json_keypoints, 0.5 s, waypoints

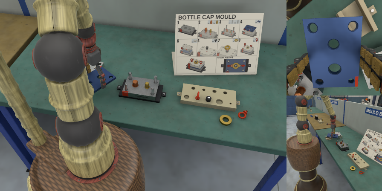R 351 299 956, -1 0 -100, 15 99 0, 109. Base. Camera -203 -402 1807, 53 40 -75, 59 -81 -2
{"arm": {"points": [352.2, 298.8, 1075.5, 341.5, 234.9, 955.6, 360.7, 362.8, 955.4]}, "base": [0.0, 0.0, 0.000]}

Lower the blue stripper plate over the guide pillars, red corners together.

{"arm": {"points": [400.3, 240.6, 1093.8, 433.2, 191.1, 973.6, 365.3, 289.9, 974.1]}, "base": [0.2, -0.1, 0.000]}
